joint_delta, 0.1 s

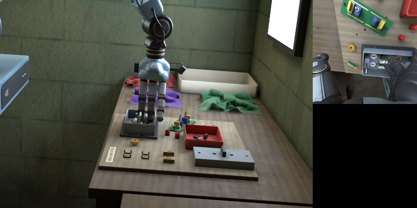R joints -50 40 -15 110 25 30 111, 546 410 869, 1 8 -100, -7 -99 -8, 152, tips 0 -112 163, 30 126 155, 0 74 177, -30 75 178. Torso joints 518. Camera 444 -1261 1326, 7 96 -26, 100 -5 7

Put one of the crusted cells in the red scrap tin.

R494488493500495513506500t500499500i500500500m500500500r500501500
